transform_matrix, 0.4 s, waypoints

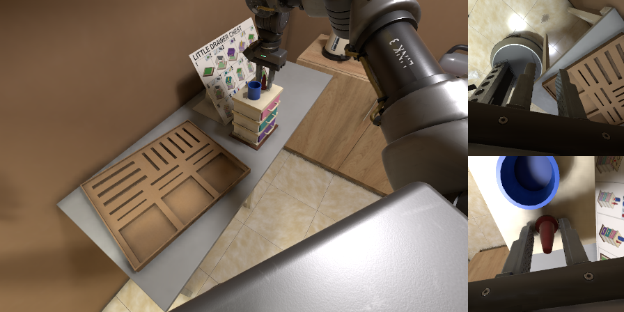R 664 -401 211, 1 -1 -100, 87 49 0, 32. L 399 384 348, 0 0 -100, 87 -50 0, 26. Base. Camera 118 -32 640, 55 -26 -79, -42 -91 0
right matrix: -0.491 0.871 0.011 0.664 0.871 0.491 -0.010 -0.401 -0.015 0.005 -1.000 0.211; gripper: 0.032
left matrix: 0.499 0.867 0.001 0.399 0.867 -0.499 -0.002 0.384 -0.001 0.002 -1.000 0.348; gripper: 0.026
base: 0.000 0.000 0.000

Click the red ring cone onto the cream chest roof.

right matrix: -0.491 0.871 0.011 0.660 0.871 0.491 -0.011 -0.392 -0.015 0.004 -1.000 0.276
left matrix: 0.499 0.867 0.001 0.399 0.867 -0.499 -0.003 0.384 -0.002 0.002 -1.000 0.347
